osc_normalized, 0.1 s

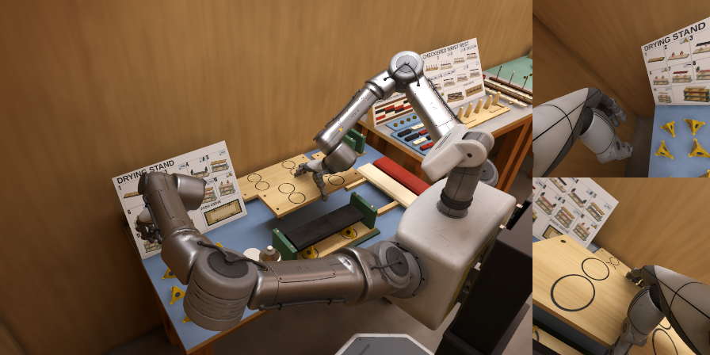R 545 -94 159, 3 0 -100, 98 -20 3, 104, tips 8 -14 130, 27 128 125, 8 127 128, -13 128 123. L 598 470 283, 0 0 -100, -88 -48 0, 39, tips 14 -23 134, 26 -78 136, 6 -79 135, -10 -43 71. Base. Camera -141 785 1085, 57 -54 -62, -70 -72 -1

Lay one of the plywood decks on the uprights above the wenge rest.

[-0.157, 0.069, -0.007, 0.004, -0.005, -0.001, -1.00, 0.000, 0.000, 0.000, 0.002, 0.008, -0.002, 0.000, 0.000, 0.000, 0.000, 0.000, 0.000, 0.000, 0.000, 0.000, 0.000, 0.000, 0.000, 0.24, 0.000, 0.000, 0.000, 0.000, 0.000, 0.000, 0.000, 0.000, 0.000, 0.000, 0.000, 0.000, 0.000, 0.000, 0.000]
